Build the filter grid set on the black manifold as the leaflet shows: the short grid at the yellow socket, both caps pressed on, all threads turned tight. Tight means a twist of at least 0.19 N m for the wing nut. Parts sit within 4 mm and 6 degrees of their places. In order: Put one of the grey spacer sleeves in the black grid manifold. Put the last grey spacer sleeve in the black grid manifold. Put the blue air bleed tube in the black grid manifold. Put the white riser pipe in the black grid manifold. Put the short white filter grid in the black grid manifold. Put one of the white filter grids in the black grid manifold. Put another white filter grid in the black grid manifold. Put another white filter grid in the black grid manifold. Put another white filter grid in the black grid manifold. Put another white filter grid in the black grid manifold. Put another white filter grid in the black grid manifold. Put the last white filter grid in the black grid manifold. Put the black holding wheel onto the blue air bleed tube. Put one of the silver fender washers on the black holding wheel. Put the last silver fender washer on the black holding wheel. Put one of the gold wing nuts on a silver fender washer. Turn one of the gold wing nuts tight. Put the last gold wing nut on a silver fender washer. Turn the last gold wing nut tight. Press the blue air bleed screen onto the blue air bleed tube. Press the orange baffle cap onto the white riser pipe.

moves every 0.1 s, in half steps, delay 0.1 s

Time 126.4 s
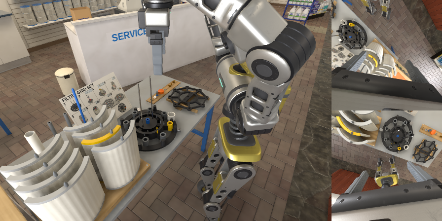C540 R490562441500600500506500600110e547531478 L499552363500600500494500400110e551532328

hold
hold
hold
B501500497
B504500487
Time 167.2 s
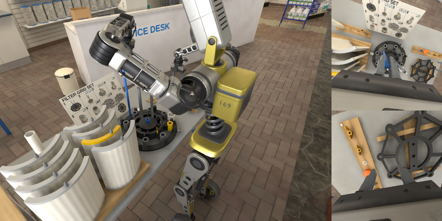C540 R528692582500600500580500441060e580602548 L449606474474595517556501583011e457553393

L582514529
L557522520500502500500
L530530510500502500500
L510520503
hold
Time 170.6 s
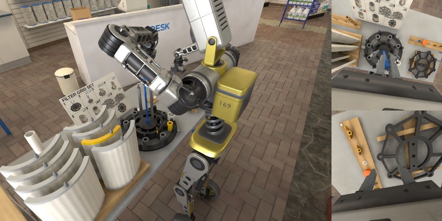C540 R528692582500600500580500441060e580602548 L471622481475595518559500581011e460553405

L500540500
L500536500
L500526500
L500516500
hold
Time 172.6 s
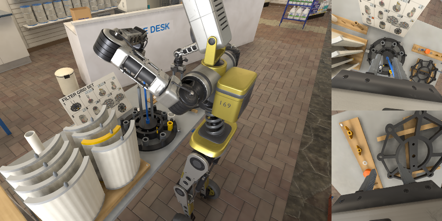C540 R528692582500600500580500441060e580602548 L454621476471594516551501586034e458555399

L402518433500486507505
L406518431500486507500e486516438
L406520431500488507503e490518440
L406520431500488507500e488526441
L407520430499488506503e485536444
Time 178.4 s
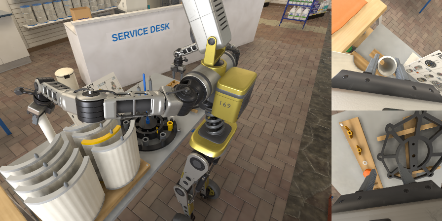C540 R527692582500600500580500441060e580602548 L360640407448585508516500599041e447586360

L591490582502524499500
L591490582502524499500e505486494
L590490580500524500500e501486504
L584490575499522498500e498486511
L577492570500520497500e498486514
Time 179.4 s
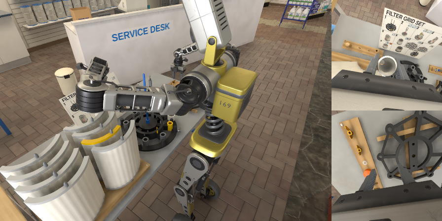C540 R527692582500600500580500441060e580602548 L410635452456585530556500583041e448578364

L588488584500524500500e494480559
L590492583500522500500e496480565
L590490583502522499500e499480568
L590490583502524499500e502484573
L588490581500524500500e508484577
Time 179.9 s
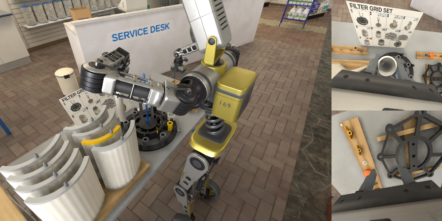C540 R527692582500600500580500441060e580602548 L435632475464585539573500568041e446573381

L588492577500522500500e512486576
L586492575500522500500e515490576
L582494569500520500500e518490571
L578496561500518500500
L575498554502518499500
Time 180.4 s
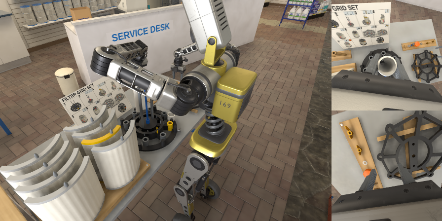C540 R527692582500600500580500441060e580602548 L459630496473585545586500552041e450569402

L572504543502518499500
L561506532501516502500
L553508520500512500500
L566514515500514500500
L586520511500518500500
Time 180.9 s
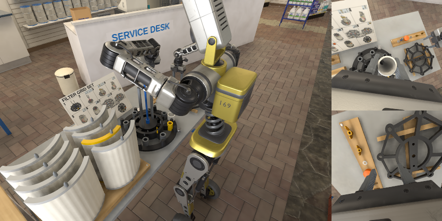C540 R527692582500600500580500441060e580602548 L477632505480585549592500539041e455570415

L601526504500520500500e524496539
L606530495499522498500
L606530491500522500500
L597530490500520500500
L566534491500514500500
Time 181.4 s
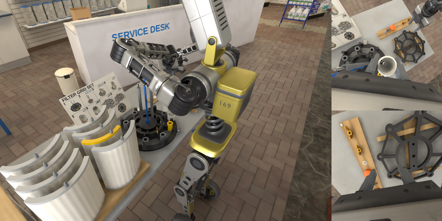C540 R527692582500600500580500441060e580602548 L505640505489585552598500519041e461570427

L534534495
L510520497499502498500
L502506499
hold
hold
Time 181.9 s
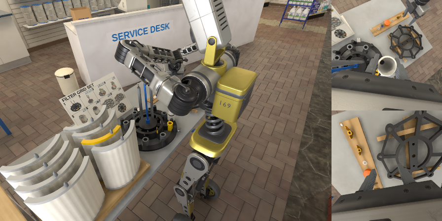C540 R527692582500600500580500441060e580602548 L512646504492585552599500515041e464574432

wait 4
L501502502501500502500
L501504502
L500508500
L499508498
L500508500
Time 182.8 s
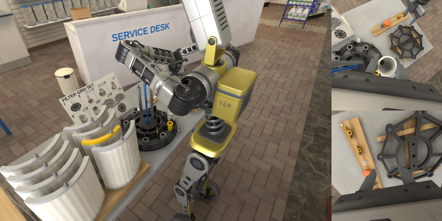C540 R528692582500600500580500441060e580602548 L512647504492585553599500515041e464574432

L500508500
L500510500
L500510500
L500508500
L500508500
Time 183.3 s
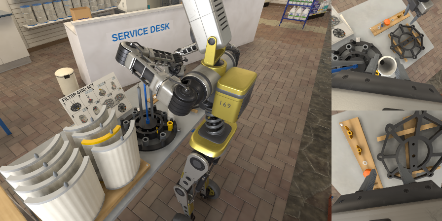C540 R527692582500600500580500441060e580602548 L512650504492585553599500515041e464576433

L500508500e501498502
L500506500
hold
hold
hold
L500514500
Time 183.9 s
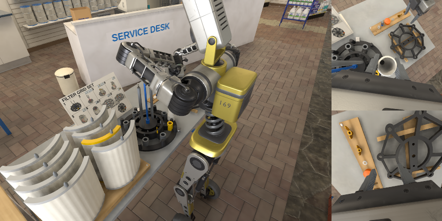C540 R527692582500600500580500441060e580602548 L512652504492585553599500515041e465576434

L500526500
L500528500
L499524498
L499518498
L500510500
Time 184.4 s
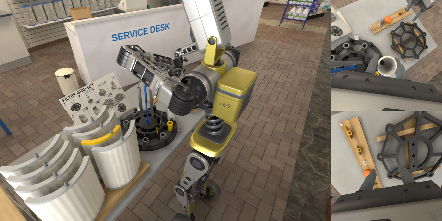C540 R527692582500600500580500441060e580602548 L512657504492585553599500515041e464580435

L500504500
hold
hold
L500502500500500500517
hold
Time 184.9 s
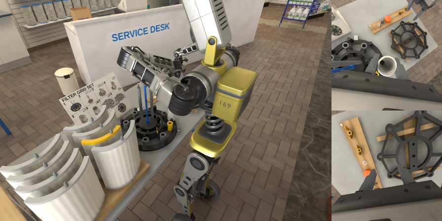C540 R527692582500600500580500441060e580602548 L512659504492585553599500515041e464581436

hold
hold
L500496500
L500476500
L499452498e500464487
L496438491e498452477
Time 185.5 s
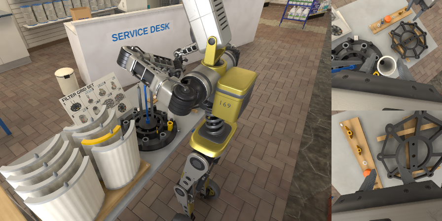C540 R527692582500600500580500441060e580602548 L512657504492585553599500515058e464580435

L490434483500502503500
L481450472498506504500
L477470462498508504497
L468480454498508504500
L460482443496510505500
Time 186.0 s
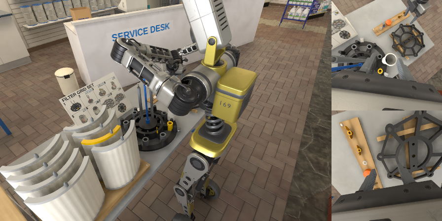C540 R528692582500600500580500441060e580602548 L508643498492585552599503511055e461570426

L448486427490514507500e467478420
L437490412483516508496e468478404
L432494406480516507500e468488394
L431494404479518506500e473496388
L431496404479518506500
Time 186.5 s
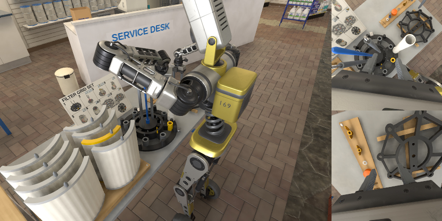C540 R528692582500600500580500441060e580602548 L493639477493589545600509497051e452565402

L431496404481518504496
L431496404481518504500
L432496403481520504500
L434496402481520504500e515528394
L437496400480518503497e522530399
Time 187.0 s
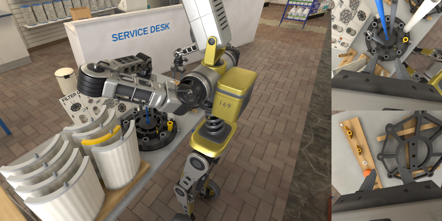C540 R527692582500600500580500441060e580602548 L476637453495595531597511479047e449571369

L442496396480518503500e528536404
L445496394481520502500
L450494393481520502500
L453496390480518500496
L452496389480518500500
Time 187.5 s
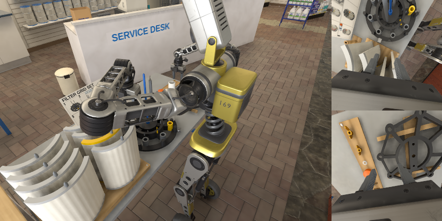C540 R527692582500600500580500441060e580602548 L459636422498599515590508458044e457583342

L453498390482518499500
L452500399486518501500
L457504412488516501500
L468514441493510500500
L482522469496504501500
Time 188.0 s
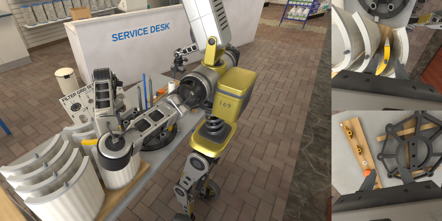C540 R527692582500600500580500441060e580602548 L447635396500600503582502443040e469598327

L490516487
hold
hold
hold
hold
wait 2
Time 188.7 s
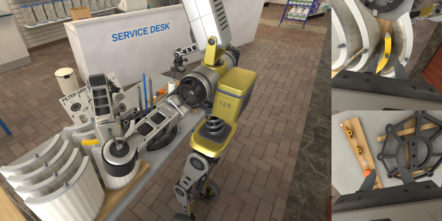C540 R528692582500600500580500441060e580602548 L444639390500600500581500441040e471600325

L500520500500502500495
L500542500500502500494
L500554500
L500556500
L500550500
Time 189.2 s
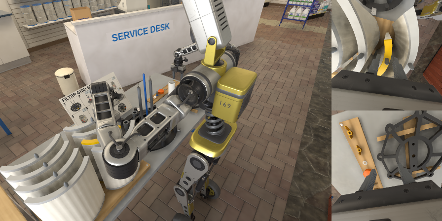C540 R527692582500600500580500441060e580602548 L444646390500600500580500440034e472601325

L500538500
L500520500
hold
hold
L500500500500500500466
hold
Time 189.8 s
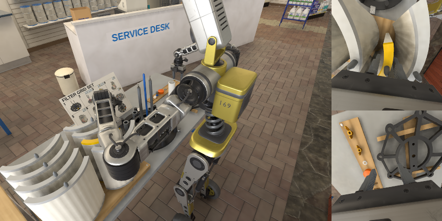C540 R527692582500600500580500441060e580602548 L444655390500600500580500440034e473602324

hold
hold
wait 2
L500472500
L501448502500498500500
L506444511500490500500
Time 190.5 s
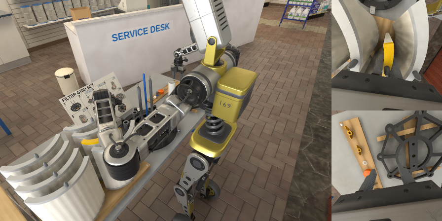C540 R527692582500600500580500441060e580602548 L444653390500600500580500440018e473602324

L510452523500482500500
L515468536498472501500
L520482547498462501500
L525488556500458500500
L524488562501458502500e461458544
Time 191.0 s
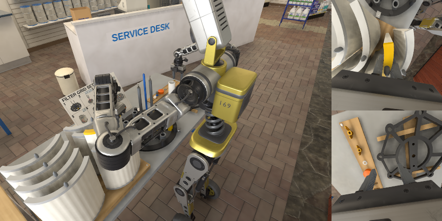C540 R527692582500600500580500441060e580602548 L447642398500600499591499459018e466596329

L520488557501462502500e465458544
L517490552500468500500e470458543
L517490560500470500500e466458555
L519488568501472502500e466456568
L524488575500476500500
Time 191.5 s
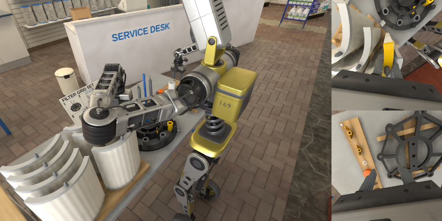C540 R527692582500600500580500441060e580602548 L453639414501600500600499493018e457584342

L526488578500482500500
L532488576501494502500
L540488573501504502500
L552488569500510500500
L562490569500514500500e494464589
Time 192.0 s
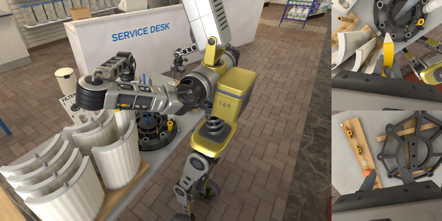C540 R527692582500600500580500441060e580602548 L462636435500600500600500504018e449574364

L566490565500518500500
L568490561500520500500
L569492558500520500500
L570494557500520500500
L572494559500522500500e524480589
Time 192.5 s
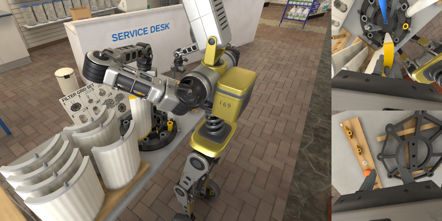C540 R527692582500600500580500441060e580602548 L480634453500600500599500488018e449566389

L576496561500522500500
L572500559501520502500
L564504552501520502500
L551506542500516500500
L541508534500512500500
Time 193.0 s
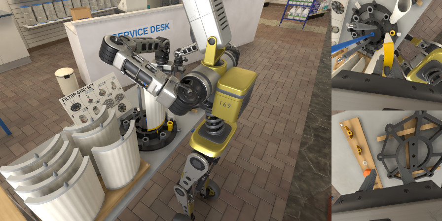C540 R528692582500600500580500441060e580602548 L498634468500600500595500470018e457563413

L536512531500512500500
L533518530500512500500
L523526520500508500500
L512528509
L502516503
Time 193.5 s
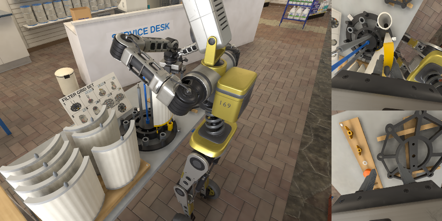C540 R528692582500600500580500441060e580602548 L509639477500600500591500458018e463566425

hold
hold
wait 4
L499500498
L499502498
L500506500
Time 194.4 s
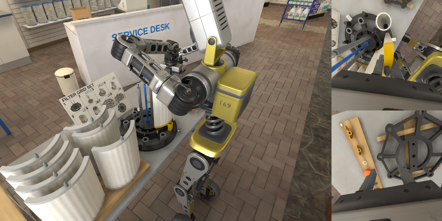C540 R527692582500600500580500441060e580602548 L510641478500600500591500458018e463567426

L500508500
L500510500
L500510500
L500510500
L500510500
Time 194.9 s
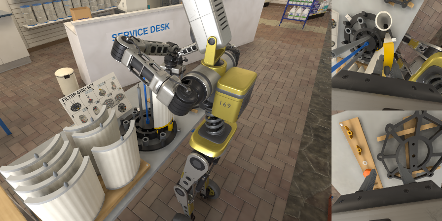C540 R527692582500600500580500441060e580602548 L510644478500600500591500458018e462569427

L500510500
L500510500
L500510500
L500510500
L500510500
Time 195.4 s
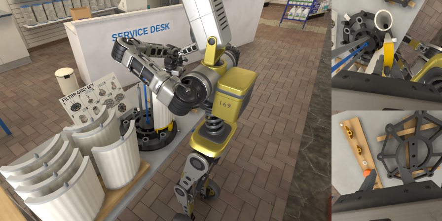C540 R527692582500600500580500441060e580602548 L510647478500600500591500458018e462570428

L502510499
L500506497
L499504498
hold
L500498500
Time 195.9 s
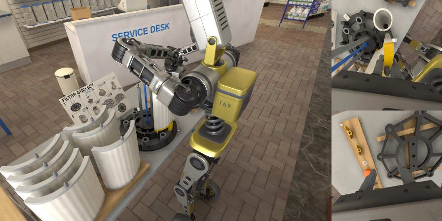C540 R528692582500600500580500441060e580602548 L510649478500600500591500458018e462571428

hold
hold
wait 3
L499500498500500500512
hold
hold
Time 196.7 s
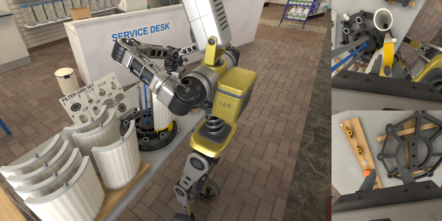C540 R527692582500600500580500441060e580602548 L510648478500600500591500458026e462571428

hold
hold
L500482500
L500458500
L498440497
L496432491
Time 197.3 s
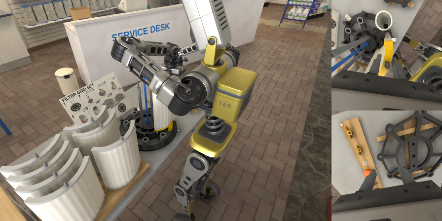C540 R527692582500600500580500441060e580602548 L509642478500600500591500458030e462569427

L482448469500502500500
L464474442500506500500
L452488436
L450494443500504500500
L454498455498504501500
